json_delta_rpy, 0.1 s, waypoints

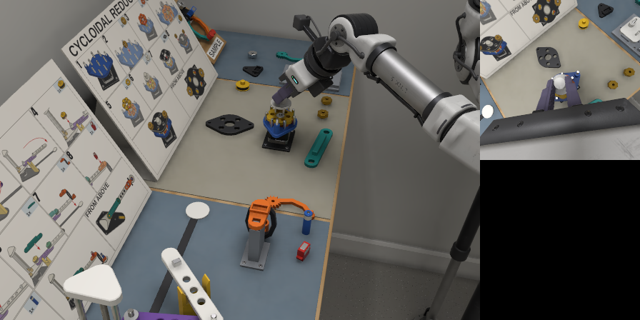R 605 105 116, 55 -24 -80, -40 -92 1, 20. Camera 399 1013 697, 24 -74 -63, -95 -32 2

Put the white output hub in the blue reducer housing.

{"arm": {"position": {"x": -0.7, "y": 1.0, "z": -8.9}, "grip": 0.00}}
